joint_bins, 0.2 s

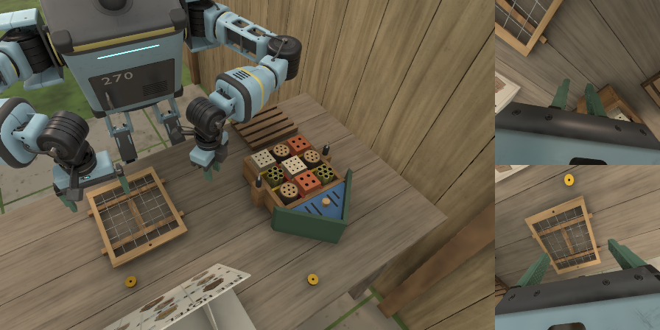R joints 128 38 -94 98 99 -91 60, 516 -183 1000, 0 0 -100, 0 -100 0, 110. L joints 116 27 -90 97 90 -90 -73, 506 102 934, 1 1 -100, -59 80 0, 30. Torso joints 411. Base. Camera 1045 -68 1651, -56 29 -77, 43 90 2

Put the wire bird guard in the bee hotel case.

128 128 128 128 128 128 128 255 122 112 124 134 122 133 121 70 128 128 128 128
